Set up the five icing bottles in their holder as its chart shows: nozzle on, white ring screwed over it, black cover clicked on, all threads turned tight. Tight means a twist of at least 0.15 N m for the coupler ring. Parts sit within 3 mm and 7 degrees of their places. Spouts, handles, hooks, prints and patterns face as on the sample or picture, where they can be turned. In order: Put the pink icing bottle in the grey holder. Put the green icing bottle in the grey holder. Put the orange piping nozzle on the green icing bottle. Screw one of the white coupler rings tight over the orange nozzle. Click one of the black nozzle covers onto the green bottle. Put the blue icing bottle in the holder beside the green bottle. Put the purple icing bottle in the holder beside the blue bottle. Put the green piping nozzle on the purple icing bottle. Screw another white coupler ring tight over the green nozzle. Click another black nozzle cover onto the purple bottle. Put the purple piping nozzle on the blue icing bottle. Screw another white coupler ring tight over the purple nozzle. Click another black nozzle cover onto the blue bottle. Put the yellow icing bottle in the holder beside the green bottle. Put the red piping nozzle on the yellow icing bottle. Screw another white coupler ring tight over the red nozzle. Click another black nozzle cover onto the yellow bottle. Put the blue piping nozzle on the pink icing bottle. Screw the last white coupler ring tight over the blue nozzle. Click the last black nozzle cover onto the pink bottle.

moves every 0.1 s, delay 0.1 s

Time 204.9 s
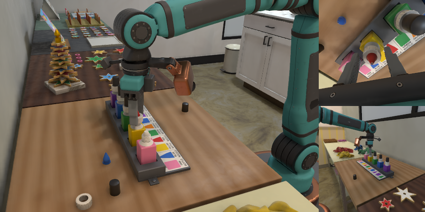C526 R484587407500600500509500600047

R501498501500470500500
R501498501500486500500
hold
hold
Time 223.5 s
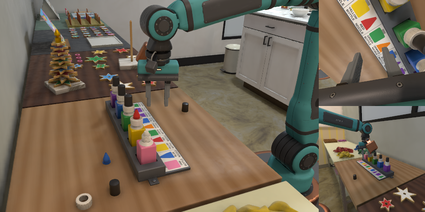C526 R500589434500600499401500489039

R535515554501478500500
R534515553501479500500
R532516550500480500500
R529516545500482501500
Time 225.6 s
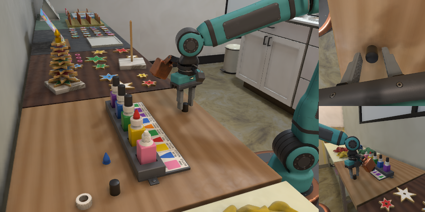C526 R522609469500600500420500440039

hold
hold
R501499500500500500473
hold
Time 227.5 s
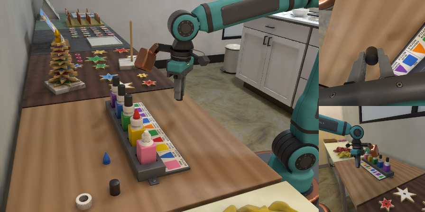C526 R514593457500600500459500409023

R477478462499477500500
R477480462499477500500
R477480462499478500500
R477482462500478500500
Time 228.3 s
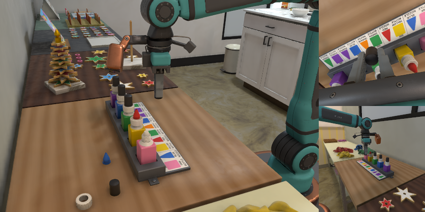C526 R495578426500600500520500402023

R478489465500478500500
R481492469499478500500
R484494473499477500500
R487497478499478500500
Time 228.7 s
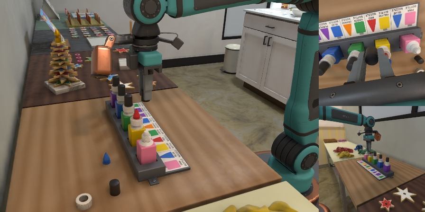C526 R488575413501600500548500412023

R490499483500480500500
R494502490500485500500
R497503495500489500500
R499502499499494500500
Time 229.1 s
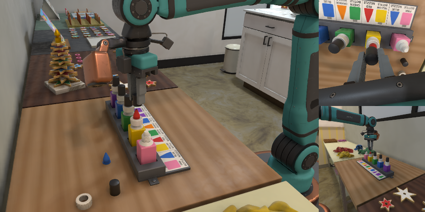C526 R484575407501600501566500425023

hold
R501499501
hold
hold
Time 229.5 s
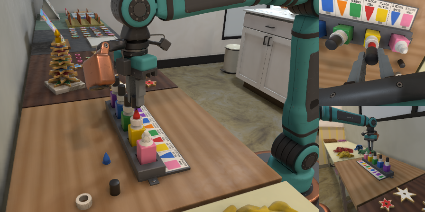C526 R484576407501600500570499428023

R500504501
R500509500
R500516500
R501518500
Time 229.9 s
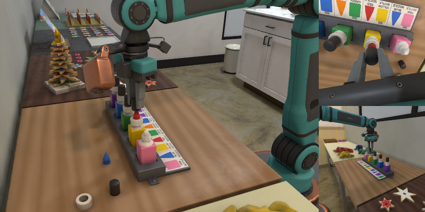C526 R483578407501600500570499428023

R501518501
R501516501500499501500
R501513501
R501512501
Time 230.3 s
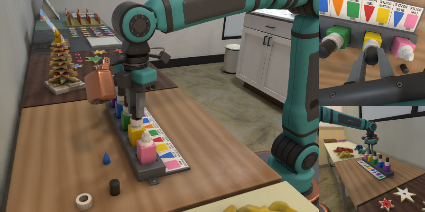C526 R483584407500600500570500429023

R501513501
R501511501
R501506501
R501501501
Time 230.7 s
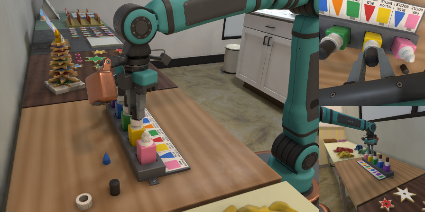C526 R484585407499600500570500429023

R501496501
R501491501
R501487501
R501487501
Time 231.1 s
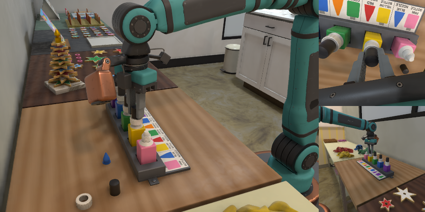C526 R483584407500600500570500429023

hold
hold
R501497501
hold
hold
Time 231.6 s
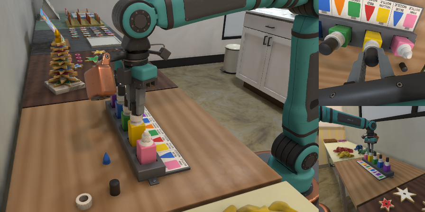C526 R483581407500600500570500429023

hold
R501503501
R501507501
R501509501
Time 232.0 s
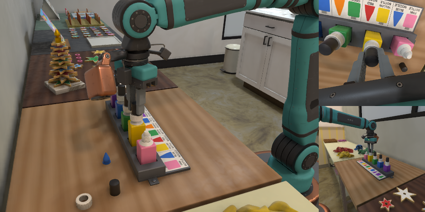C526 R483582407500600500570500429023

R501507501
R501504501
R501502501500500500517
hold
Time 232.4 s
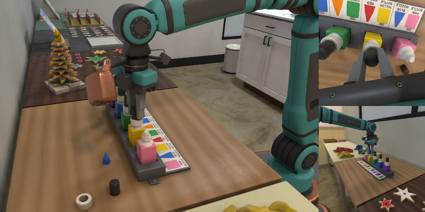C526 R484585407500600500570500429023

hold
hold
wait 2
R498496498500495500500
R493495495500489500500
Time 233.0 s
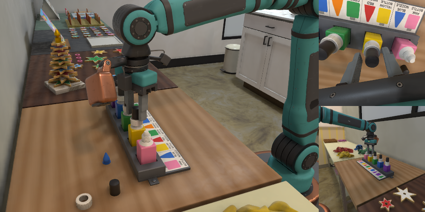C526 R483585407500600500571500429040

R484499489500483500500
R475505483500480500495
R467513478500478500500
R464520475500477500500
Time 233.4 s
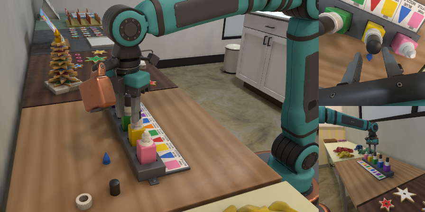C526 R477586402500600500584500446035

R468525478500477500500
R475526482500477500500
R485525490500477500500
R494523496499478500500
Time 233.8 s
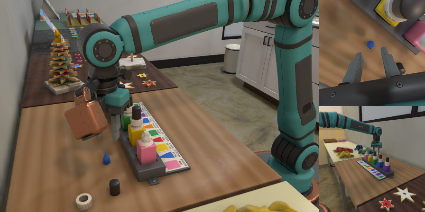C526 R465595394501600501596500473035

R499518500499480500500
R501511501499483501500
R500505500500490501500
R501501501500496500500
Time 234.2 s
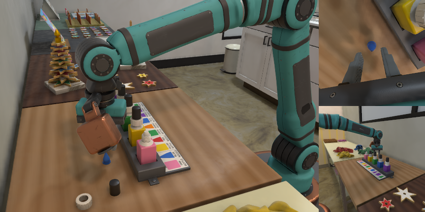C526 R464602393500600500600500498035

R501499501
hold
hold
R501504501
R501510501
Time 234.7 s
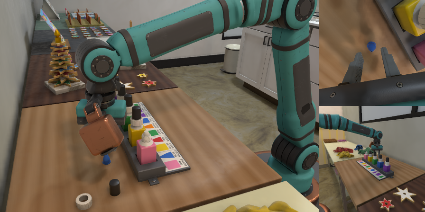C526 R464602393500600500600500499035

R500517501
R500520501
R501518501
R501512501
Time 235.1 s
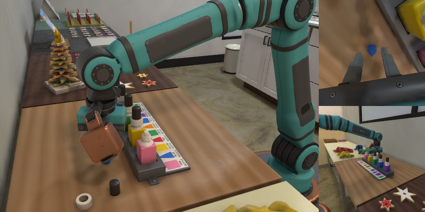C526 R464608393500600500600500499035

R501505501
hold
hold
R501498500500500500480
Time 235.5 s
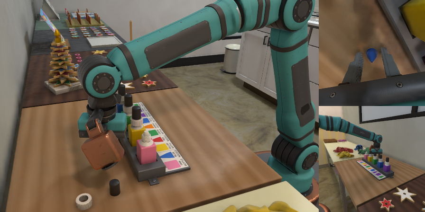C526 R464611393500600500600500499035

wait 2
R500499501
hold
R500499501500500500497
R501499501
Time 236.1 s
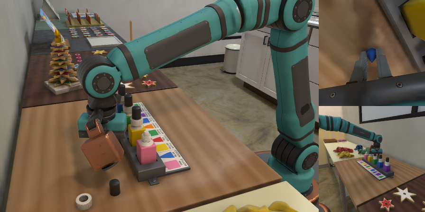C526 R464611393500600500600500499017

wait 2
R501494501500495500500
R501487501500489500500
R502475501500483501500
R505464500499480501500
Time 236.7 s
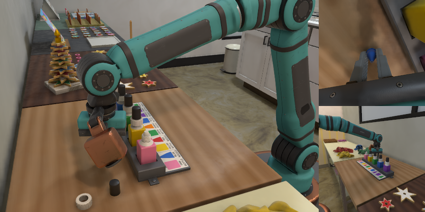C526 R464608393500600501599500511017

R513454499500478500500
R521448497500477500500
R530448494500477500500
R537453493500477500500
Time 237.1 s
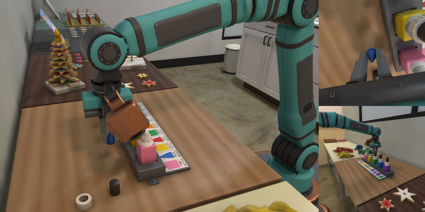C526 R469593392500600500594500535017

R542463492500477499500
R542473492500477499500
R537486493500478499500
R531495494500478500500
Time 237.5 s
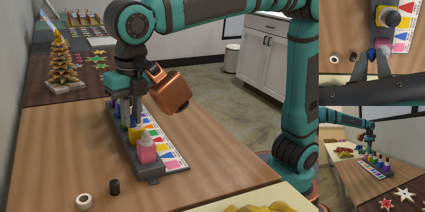C526 R484580389500600500579500561017

R520503497500481500500
R511506499500484500500
hold
R502501501
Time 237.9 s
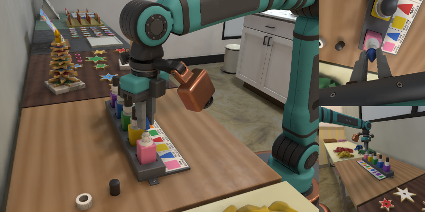C526 R491581388500600500562500579017

hold
R501498501500500500500
hold
R501499501
R501502502
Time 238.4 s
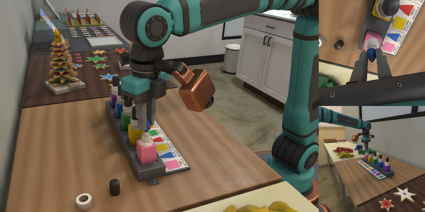C526 R491581388500600501562500579017

R501505502
R500507502
R501508501
R501507501
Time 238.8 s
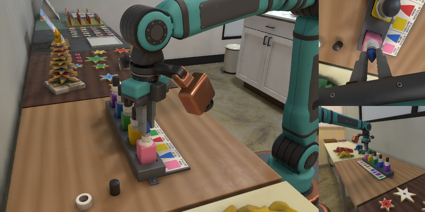C526 R491584388500600501562500579017

R501505501
R501502501
R501501501500500500517
hold
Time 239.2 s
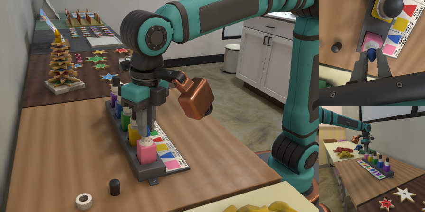C526 R491586388500600501562500579021

hold
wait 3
R500493501499498500500
R500488501499496500500
R499479500500493500500
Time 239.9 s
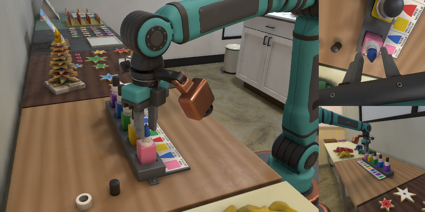C526 R491586388500600500561500579034

R498474497500490500500
R491475491500487500500
R483483484500485500514
R472496474500483500500
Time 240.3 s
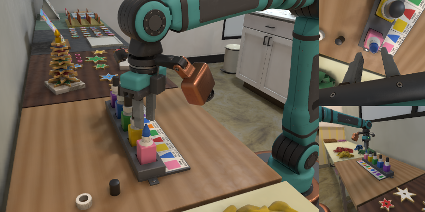C526 R490578386500600500551500586034

R465507467500482500500
R462517464500482500500
R462523464500481500500
R463528465500481501500
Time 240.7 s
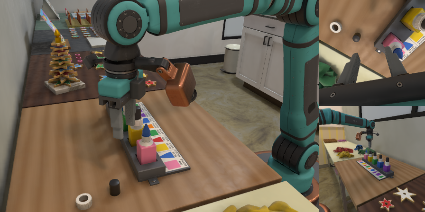C526 R478579375500600500531500595048

R465531467499481501500
R469532472499482501500
R475531477500484500500
R482528483500486500500
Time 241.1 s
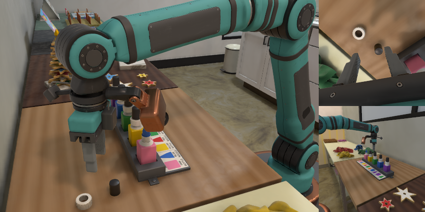C526 R465591362500600500507500600048

R488525488500488500500
R494517494499491501500
R498511498500493501500
R500504500
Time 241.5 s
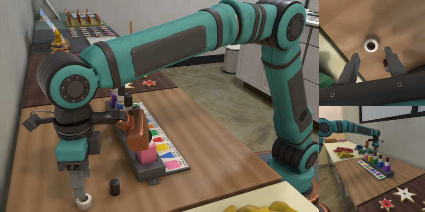C526 R459601357500600500491500600048

hold
hold
hold
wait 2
R501504502
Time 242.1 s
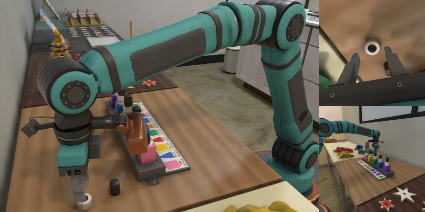C526 R459602357499600501488499599048

R500510502
R500518502
R500521501
R501518501
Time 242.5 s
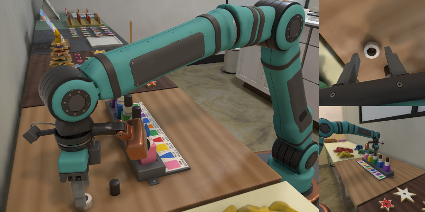C526 R459607357500600501488499599048

R501512501
R501505501
R501501501
hold
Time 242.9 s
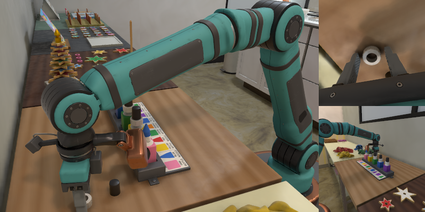C526 R459612357499600501488499599048

R501498501499500500474
hold
hold
hold
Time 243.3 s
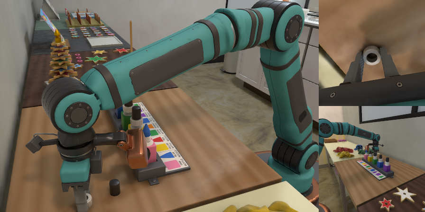C526 R459612357500600500488500599032

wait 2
R501493501500499500500
R502486502500498500500
R505473505500497500500
R509462509500497500500
R516452516500496500500
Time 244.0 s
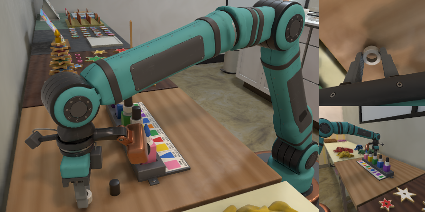C526 R459608357500600500486500599032

R523448522500495500500
R530448528500493500500
R535452532500493500500
R538458536500493500500
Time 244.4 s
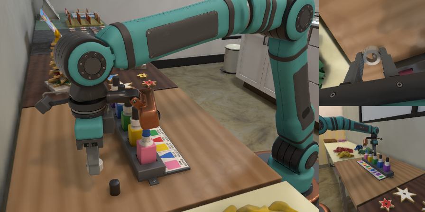C526 R467590364500600500479500598032

R540463538500493500500
R540471538501493500500
R539479536501493499500
R533491531501494499500
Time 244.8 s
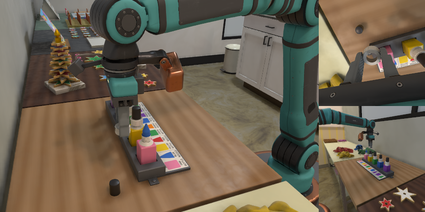C526 R481576378499600500470500595032

R526500525500495499500
R516507515500497500500
R508508508500498500500
hold
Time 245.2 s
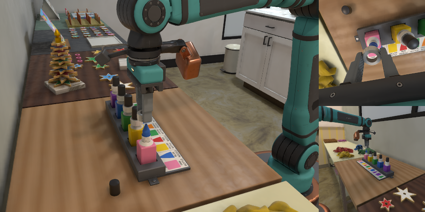C526 R490575387500600500464500593032

R501501501
R501499501
hold
hold
R501503501500499500500
